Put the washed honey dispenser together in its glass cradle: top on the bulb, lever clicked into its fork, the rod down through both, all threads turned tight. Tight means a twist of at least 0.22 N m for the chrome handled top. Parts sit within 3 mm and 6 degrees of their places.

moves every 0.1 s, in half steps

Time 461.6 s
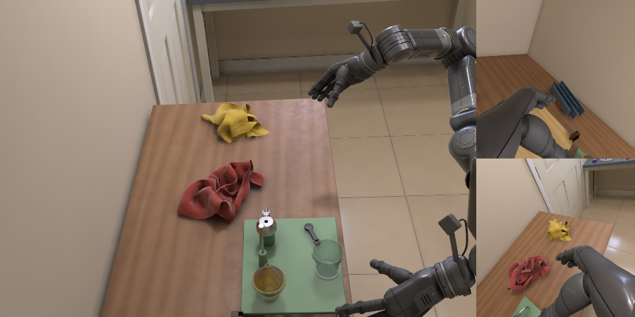C541 R533713549435563457473534590096t515488623i521606624m504606625r487607622l472604602e631707586 L532709400434550557561492579096t515512623i521394624m504394625r487393622l472396602e600718326

R500498498 L500500498r500501500
L497502503497504503500t500496501i500505501m500505500r500505500l500503502
L490508511491510506500r500505500
L484514520484516510500t500496501m500505500r500504500l500503502
L478518528479522514500t500494501i500502500m500500501
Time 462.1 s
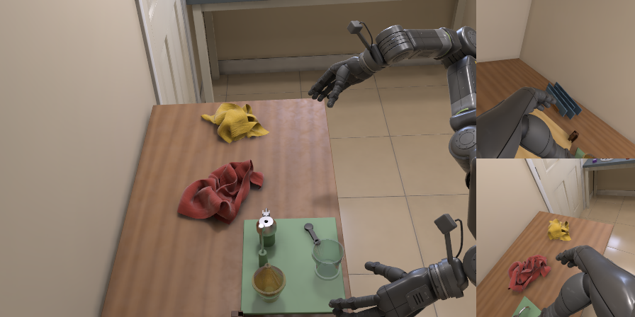C541 R533713549435563457473534590096t515488623i521606624m504606625r487607622l472604602e631707586 L530712403436551558568502573093t515508624i521400625m504399625r488398622l472399604e599719326

L477520531477526514500t500499500i500501500m500501500
L475520531477526514500
L475520531477526516500i500499500
L475520531475528516500
L475522531475528516500
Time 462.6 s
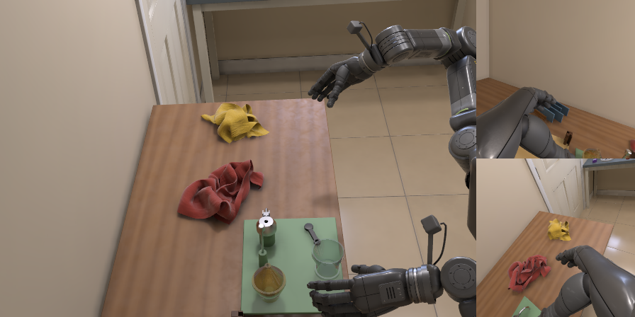C541 R533713549435563457473534590096t515488623i521606624m504606625r487607622l472604602e631707586 L523717412444557560582527551092t515507624i521400625m504400625r488399622l472399604e597724327

L477520531477526516500
L477520531477526516500
L477520531475526516500
L477520531475526516500
L479520530477526516500
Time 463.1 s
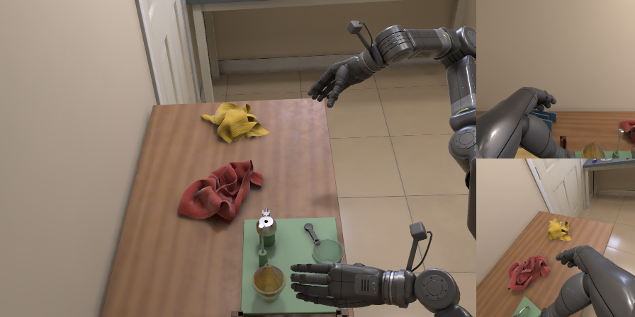C541 R533713549435563457473534590096t515488623i521606624m504606625r487607622l472604602e631707586 L517723421450563559586547522092t515507624i521400625m504400625r488399622l472399604e594728328

L478518528477526516500
L478520528477526514500
L480518528477526516500e488492509
L482520527475526516500
L483518523475526516500
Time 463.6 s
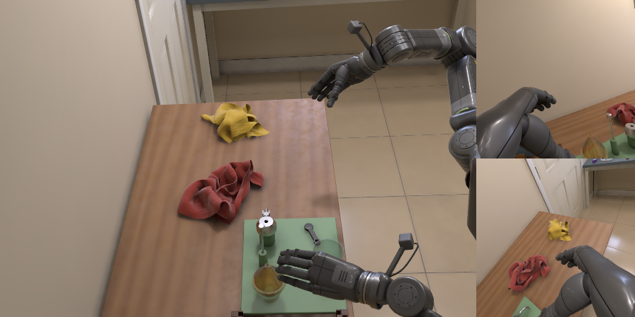C541 R533713549435563457473534590096t515488623i521606624m504606625r487607622l472604602e631707586 L511729429455570556579560489092t515507624i521400625m504400625r488399622l472399604e590727331

L483518523477526516500
L485518522477526516500
L485518522477526514500
L487518522477526514500
L487518522475526516500
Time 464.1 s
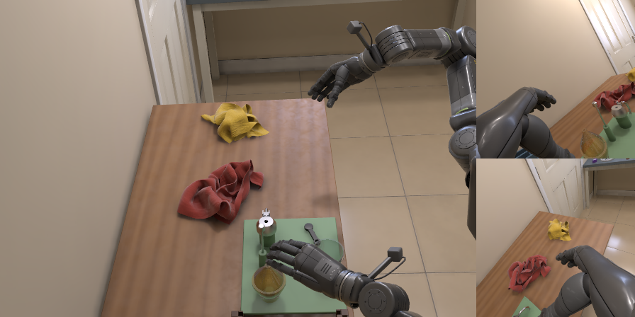C541 R533713549435563457473534590096t515488623i521606624m504606625r487607622l472604602e631707586 L507735435458576550564564457092t515507624i521400625m504400625r488399622l472399604e586721334

L488518519475526516500
L490518519475526516500
L492516518479524514500e496380550
L491514515481520513500
L491510506483518513500
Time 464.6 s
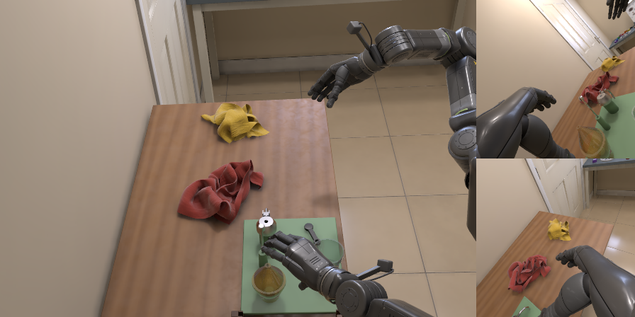C541 R533713549435563457473534590096t515488623i521606624m504606625r487607622l472604602e630708586 L504740440458580543543559432092t515507624i521400625m504400625r488399622l472399604e584696346

L494514508480520511500
L494516510477522514500e491448562
L493520512475526514500e481480548
L493520514475526514500e479492540
L493522514475526514500e480492544
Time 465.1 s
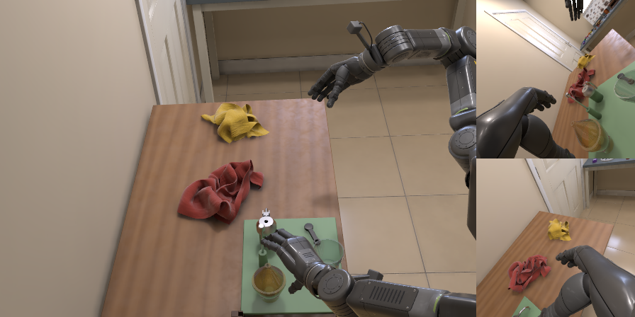C541 R533713549435563457473534590096t515488623i521606624m504606625r487607622l472604602e630707586 L502745443456583535519546414092t515507624i521400625m504400625r488399622l472399604e581683361

L494518516477526514500
L494518516475526516500
L494516516475526516500
L493518514477526516500e481502540
L493518514477526516500e481506538
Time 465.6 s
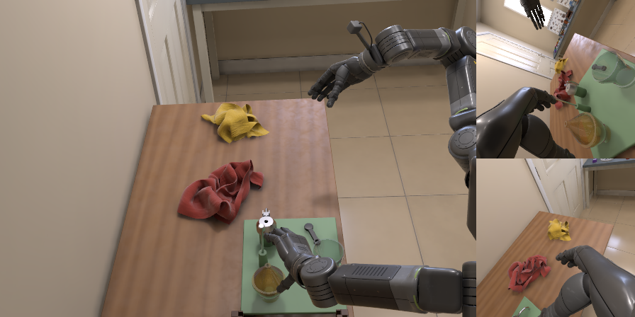C541 R533713549435563457473534590096t515488623i521606624m504606625r487607622l472604602e630707586 L499750447452584527491526404092t515507624i521400625m504400625r488399622l472399604e576681373

L493520514475526514500e483504541
L493520514475526514500e485500549
L493516514477524514500
L495514514481522513500
L498510509486516510500
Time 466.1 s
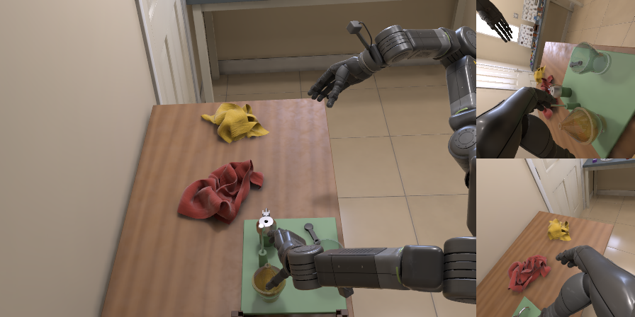C541 R533713549435563457473534590096t515488623i521606624m504606625r487607622l472604602e630707586 L497755451447583521468504405092t515507624i521400625m504400625r488399622l472399604e572681385

L499506504491510506500
L500502500
hold
L501498498500500500500
hold
hold
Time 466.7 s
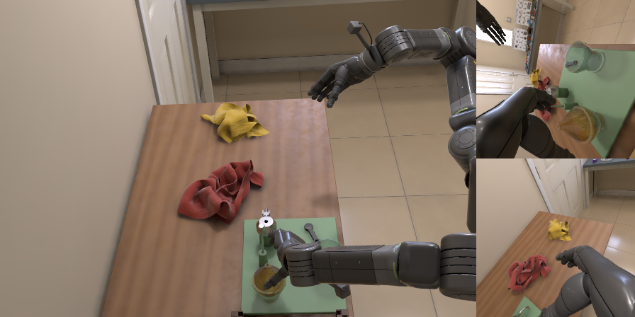C541 R533713549435563457473534590096t515488623i521606624m504606625r487607622l472604602e630707586 L497756452447582520465500406092t515507624i521400625m504400625r488399622l472399604e572681387

L497510503
L489528507
L484544510
L482552511
L485554508
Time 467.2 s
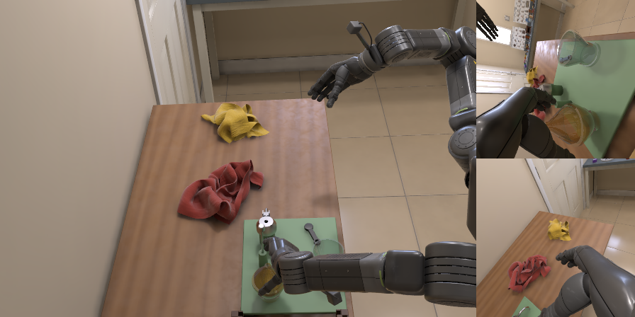C541 R533713549435563457473534590096t515488623i521606624m504606625r487607622l472604602e630707586 L493766454447582520465500406092t515507624i521400625m504400625r488399622l472399604e567688389

L495550503t500498500i500501500m500501500r500501500l500501500
L500536500500500502500t500494500i500505500m500505500r500505500l500504502
L501524498i500505500l500502501
L501514498t500495500i500505500m500505500r500505500l500499500
Lt500495500i500505500m500505500r500505500l501502501
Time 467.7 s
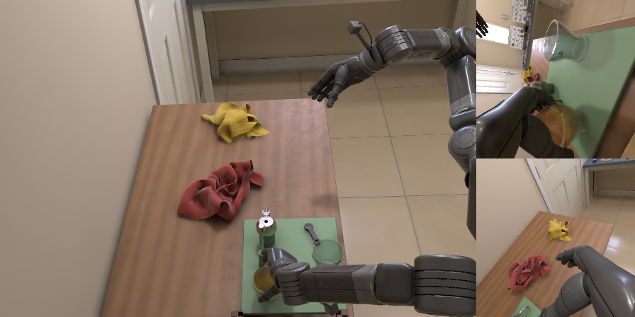C541 R533713549435563457473534590096t515488623i521606624m504606625r487607622l472604602e630707586 L492774454446582520465500406080t515500624i521406625m504405625r488405622l472401605e564694388

Lt500494500i500505500m500505500r500505500
Lt500494500i500505500m500505500r500505500l500504502
Lt499499500i500501500m500505500r500505500l500504502
Lt500494500i500503500m500501500r500505500l500507503
Lt500485501i500507501m500502500l500507502
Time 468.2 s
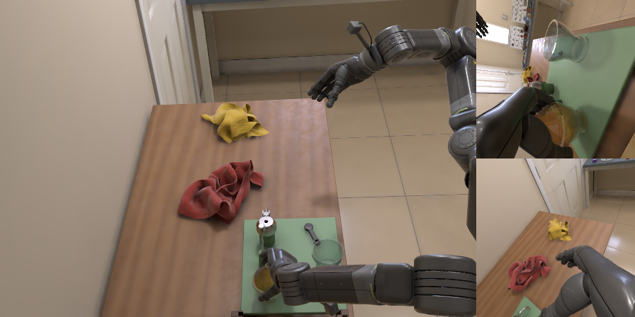C541 R533713549435563457473534590096t515488623i521606624m504606625r487607622l472604602e630707586 L492774454446582520465500406073t516497624i521410625m504409625r488413622l472409609e564695388

Lt501476499i500511500m500504499
Lt501477499i500512501m500506500
Li499513500m500508499r500501500
Li499514500
L503496497
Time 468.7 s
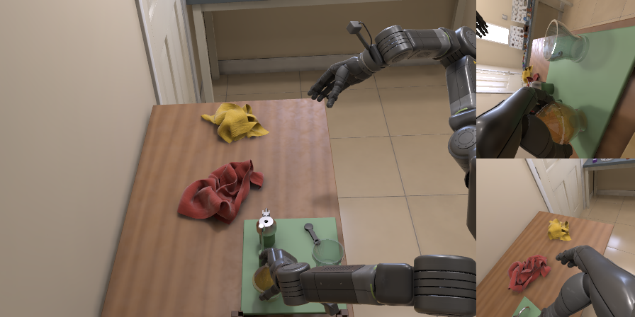C541 R533713549435563457473534590096t515488623i521606624m504606625r487607622l472604602e630707586 L492774454446582520465500406070t516494625i521409625m504409625r488414622l472412609e564695388

L503494497
hold
hold
hold
R502496493505494505500t500504501i500497501m500496500r500496500l500497502 L504470499
R500496490509486510500t500509501i500491501m500491500r500491500l500493504 L504442499
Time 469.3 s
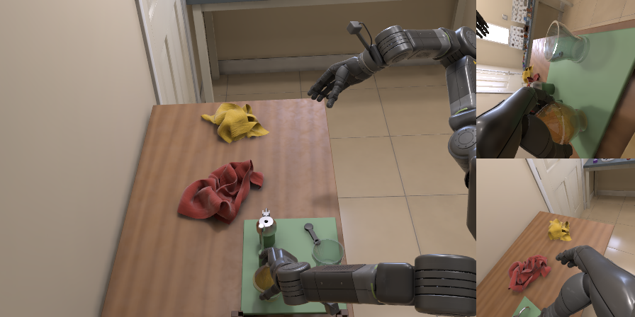C541 R533713549435563457471532590096t515489623i521605624m504605625r487606622l472604603e631708586 L492772454446582520465500406070t516494625i521409625m504409625r488414622l472412609e564693388

R501494485512478516500t500510501i500489501m500488500r500488500l500491504 L504424499505498495500
R500496482515474517500t500513500i500488500m500488500r500488500l501491504 L506426499509494487500
R497496480517472518500t500512500i500489500m500488500r500488500l501492503 L505442497516490480500
R495494481517472518500t500505500i500499500m500498500r500494500l500494502 L505460497520486474500
R495494481517470520500t500515500i500492500m500495500r500494500l500493501 L505472497522484472500t499480498
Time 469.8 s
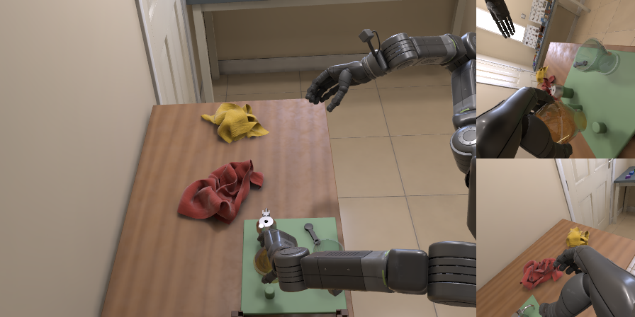C541 R532712545436559450447515584067t515506624i521588626m504589625r488588622l473590609e636713587 L494757454456586525473514405068t516493625i521410625m504409625r488414622l472412609e568687387

R495494481515470521500t500503500i500498500m500498500r500498500l500496501 L506472499522484472500e497512478
R498494482515472519500t500502500i500496500m500495500r500497500l500498500 L508474498522486472500
R498494482517472518500t500508499i500496500 L508474498524486471500
R495494481517472520500t502526496i500487499m500493499 L508472498524486471500
R495496481515472519500t500503500i500498500m500498500r500499500 L508474498522486472500e497518470
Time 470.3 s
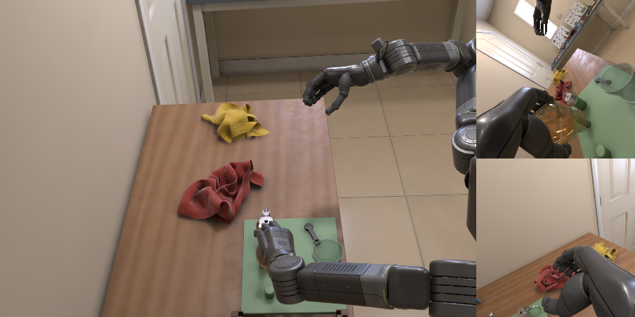C541 R530711540441556442426491567046t515521624i521580626m504583625r488584622l472586609e641718586 L496750455475588539493539408068t515493624i521410625m504409625r488414622l472412609e567690381

R495496481515472519500t500489501i500503500 L508474498522484472500
R495494481517472518500 L507474496522484472500
R497494480517472520500 L508474498524486471500
R498494482515472521500 L508476498524486471500e500514475
R496494483515472521500 L507476496522484472500t502481499m501508500e504516466
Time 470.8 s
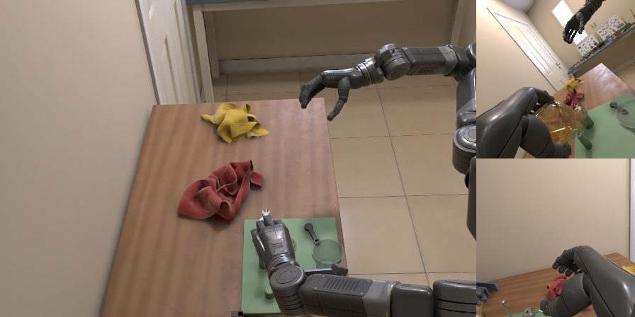C541 R529711535447555435415468543057t515510625i521583626m504583625r488584622l472586609e642721587 L498744455491583555518556419068t515493624i521410625m504409625r488414622l472412609e567694374

R495494481517470518500 L509474496522484472500
R495494479517470518500 L512478497522486472500
R495492479517472518500 L512478499524486471500
R495494481517472520500 L516482500524486471500
R497494480517470520500 L520484497524486471500
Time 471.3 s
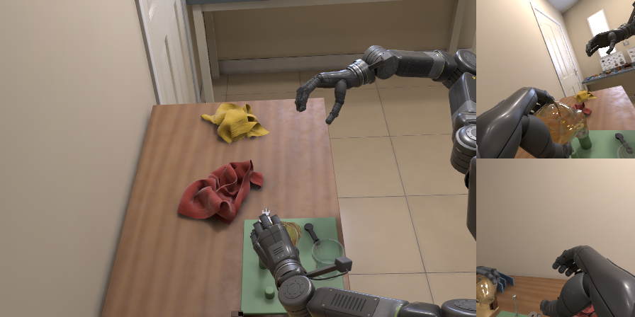C541 R528710530455556430415449514057t515510625i521583626m504583625r488584622l472586609e635728588 L501738456503570571544563436068t515493624i521410625m504409625r488414622l472412609e569697366

R497494480517470520500 L522486499522486472500
R495494479517472520500 L523490501522484472500
R495494479517472520500 L525490502521484470500
R495494479517472518500 L525490500522486472500
R497494480517472518500 L525488500522486472500
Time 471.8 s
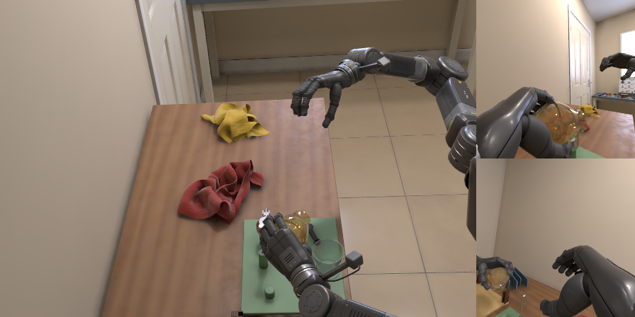C541 R526709524464559428426435483057t515510625i521583626m504583625r488584622l472586609e624732590 L507735457508552585568559457068t515493624i521410625m504409625r488414622l472412609e572702356

R497494480517470520500 L525490500522486472500
R497494480517470520500 L525490500522486472500
R495494481517472518500 L525492502522486472500
R495494481515474517500 L523490502522486474500e510566465
R498494482515476517500 L523492501521486476500e509568471
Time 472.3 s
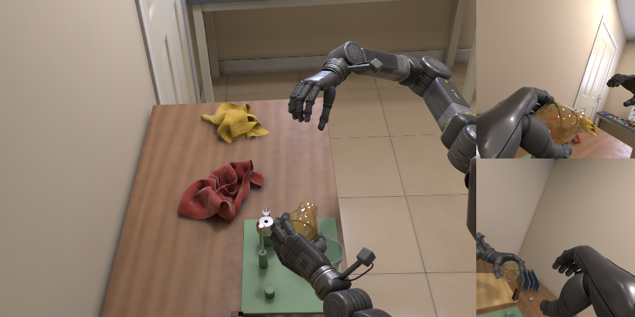C541 R525708520472564429446428456057t515510625i521583626m504583625r488584622l472586609e613731590 L513733458507532595586546478068t515493624i521410625m504409625r488414622l472412609e575716346

R497494478515478517500 L523492501518488479500e508542482
R496494466512478516500 L523492502518490479500
R495494456512478514500 L521490503517490477500
R493494432511484512500 L523490502518488475500
R492494403506490509500 L525490502522486472500
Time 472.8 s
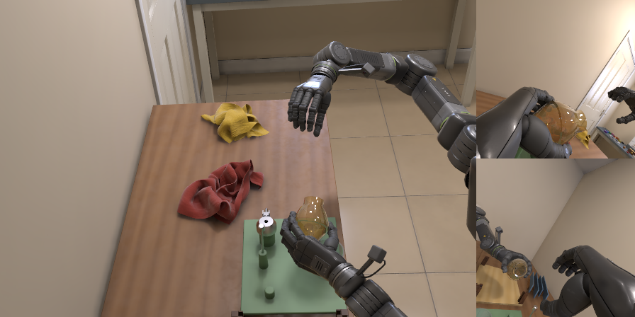C541 R523707510477569431466428439057t515510625i521583626m504583625r488584622l472586609e602727588 L518730460502515599595529494068t515493624i521410625m504409625r488414622l472412609e577715345

R492498386503494503500 L527492502524484471500
R492502386 L527492502522484472500
R498514402 L523492502520486472500
R505528422 L521492503517488477500
R507530447e484492494 L517494502513492485500
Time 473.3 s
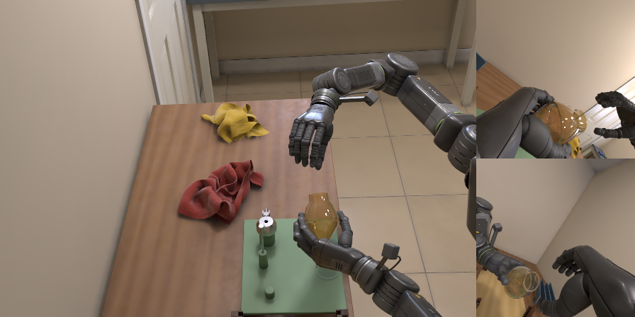C541 R522711483478570432469429437057t515510625i521583626m504583625r488584622l472586609e589723583 L524728460489496599599505511068t515493624i521410625m504409625r488414622l472412609e576708347

R506520468 L511494501506496490500
R506508482 L506496500503498495500
hold
hold
hold
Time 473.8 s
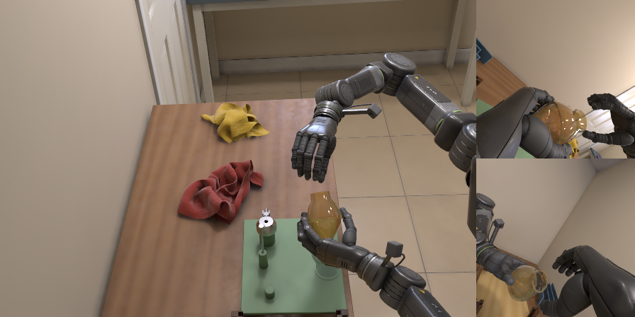C541 R522714479478569432468428438057t515510625i521583626m504583625r488584622l472586609e587722583 L525728461487494599599500513068t515493624i521410625m504409625r488414622l472412609e576707348

R502498500
hold
R502500493
R505508478500502502500
R506516466
R507520461500502502500
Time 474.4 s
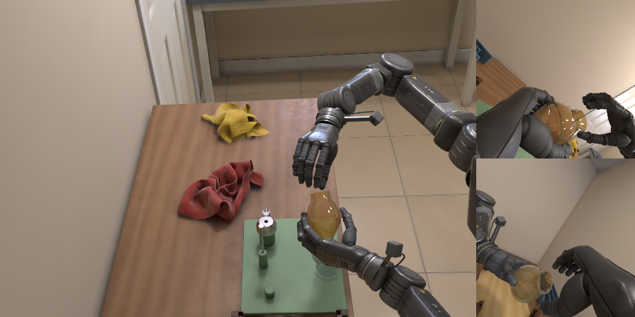C541 R523717474476569432468428438057t515510625i521583626m504583625r488584622l472586609e586721582 L525728461487494599599500513068t515493624i521410625m504409625r488414622l472412609e576707348

R506518466t500505500i500495500m500495500r500495500l500494500
R506514474
R504508484i500495500m500495500r500495500l500495500 Li498512500
R504504493t500504500i500495500m500495500r500495500l500495500
Rt500504500i500495500m500495500r500495500l500494500
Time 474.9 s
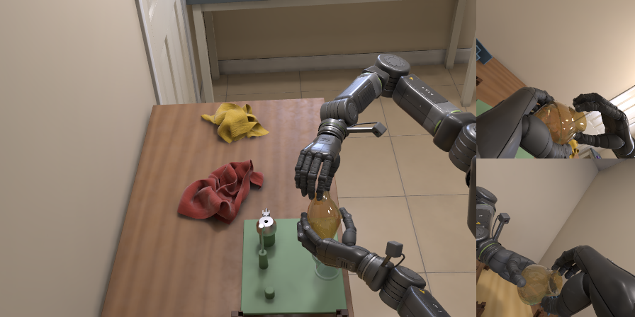C541 R523720470476569432468428438045t515516625i521576626m504576625r488577622l472578609e583721581 L525728461487494599599500513068t515493624i520410625m504409625r488414622l472412609e576707348

Rt500504500i500495500m500495500r500495500l500495500
Rt500505500i500499500m500495500r500495500l500495500
Rt499505500m500495500r500495500l500495500
Rt500501500i500498500m500499500r500494500l500495500
Rt500511498i500492499m500497499
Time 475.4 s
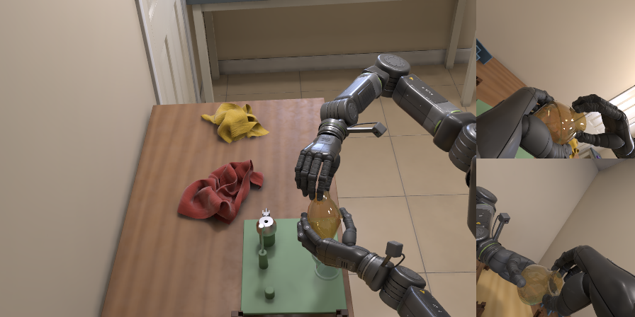C541 R523720470476569432468428438039t515519625i521574626m504572626r488568622l472570609e583721581 L525728461487494599599500513068t515493624i520410625m504409625r488414622l472412609e576707348

Rt502522494i500486497m500494498
Rt503532490i499482496m500491497
Rt503530490i499482495
R503496495t503530490i499479494m500488496r500498500l500498500
R505494495
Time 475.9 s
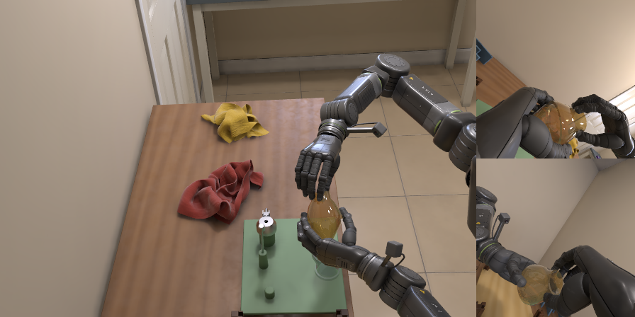C541 R523720469476569432468428438035t515522624i521573626m503571625r488566622l472568609e583721581 L525728461487494599599500513068t516493624i520410625m504409625r488414622l472412609e576707348

hold
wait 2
L501500498t501489500i499507500m501504500
Lt500499500i500501500m500501500
Lt500501500i500499500m500499500r500499500l500499500
R502494501 L502500493t500501500i500498500m500498500r500498500
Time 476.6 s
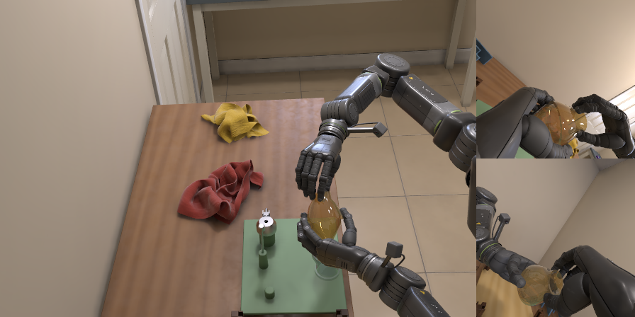C541 R524720469476569432468428438035t515522624i521573625m503571625r488565622l472567609e583720581 L525728461487494599599500513071t516495624i521409625m504409625r488414622l472412609e576708348

R500482518 L505514478t500501500i500498500m500497500r500497500l500498500
R500470533504502501500 L507532461498500500500t500502500i500498500m500497500r500496500l500497499
R508482523516508498500 L510556456492506500500t499508500i500494500m500493500r500489500l500491496
R515504501528512497500e505468497 L511570462482512500500t499510500i500492500m500492500r500488500l500491496
R516518488534516496500e496456491 L508578475473514498500i500495500m500495500l500492497
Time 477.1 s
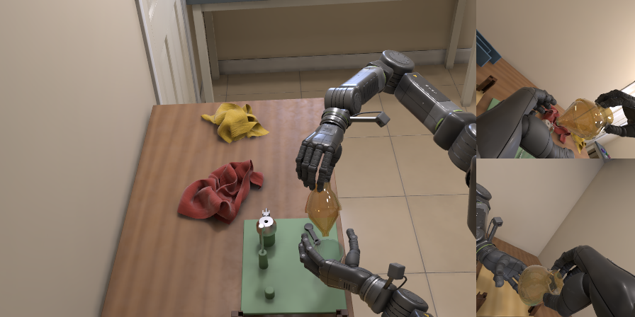C541 R525718474474577441465436432035t516522624i521573625m503571625r488565622l472567609e585718581 L526739453491500600600501509088t515504624i521401625m504401625r488403622l473406607e581715340

R515522486534516496500 L505574488469516499500l499494497
R513522486534516496500 L505562497471516499500
R515524484534516496500 L508556500475514500500l500498499
R517524484534516496500 L506540499482510500500
R515524484534516496500 L503522497490506500500
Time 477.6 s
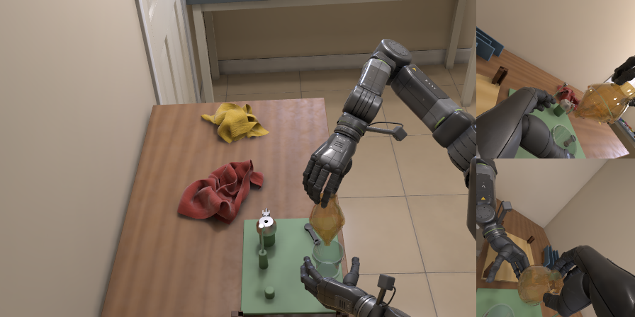C541 R528725472470591472452461422035t516522624i521573625m503571625r488565622l472567609e580706576 L528757451504524597600500496093t515507624i521400625m504399625r487399622l472400604e581716340

R513524485534516496500 L501508498496502499500
R509526487534516496500
R506528490534516496500e473442449
R502528493534516496500
R502526493532514496500 L504496499
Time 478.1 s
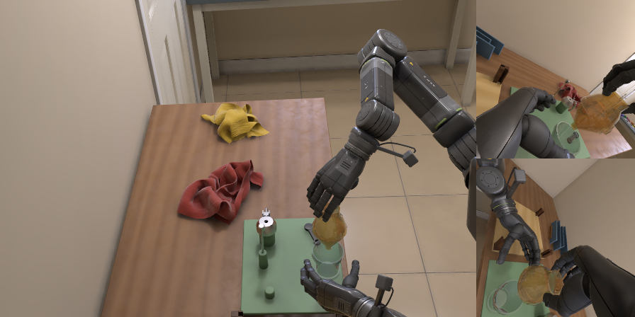C541 R529733470472596506439488422035t516522624i521573625m503571625r488565622l472567609e573692564 L528758451505526597600500495093t515507624i521400625m504399625r488399622l472400605e581716340

R502522493528512497500
R503516495518508498500
R501508498510506500500
Rt501530491i499480495m501489497
R502498501502500500500
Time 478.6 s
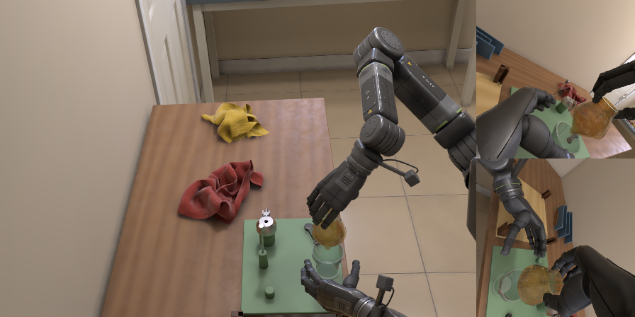C541 R529738470475594523433500426035t516522624i521573626m503571625r488565622l472567609e569686555 L528758451505525597600500495093t515507624i521400625m504399625r488399622l472400605e581716340

hold
hold
R502518500
R500540502499500502500
R501556504
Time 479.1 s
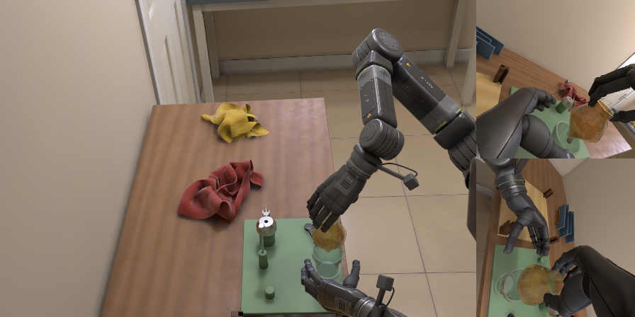C541 R529742470475594523433500425035t515522624i521573626m503571626r488565622l472567609e567688556 L528758451505525597600500495093t515507624i521400625m504399625r488399622l472400605e581716340

R503558503e486520501
R504548501e487514499
R502534500e489512499
R502524500e491510498
R502518500e494508500
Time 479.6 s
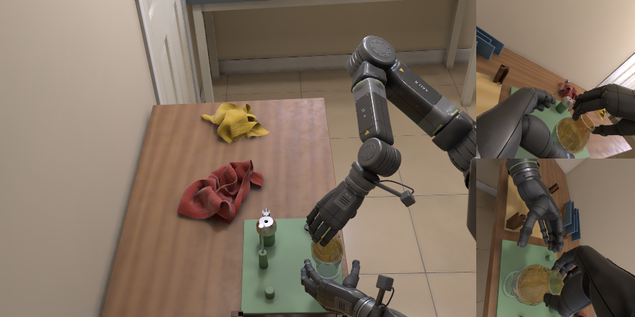C541 R529754471474594522433500425035t515522624i521573626m503571626r488565622l472567609e564692556 L528758451505526597600500495093t515507624i521400625m504399625r488399622l472400605e581716340

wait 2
Rt504531490m501488496
hold
Rt503523494i500485497m501491497
Rt501508499i500495499m500497499
Rt500499500i500501500m500501500r500501500l500501500
Rt500499500i500501500m500501500r500502500l500502500
R502496501t500499500i500502500m500502500r500503500l500503500
R502474501t500498500i500502500m500502500r500503500l500503500
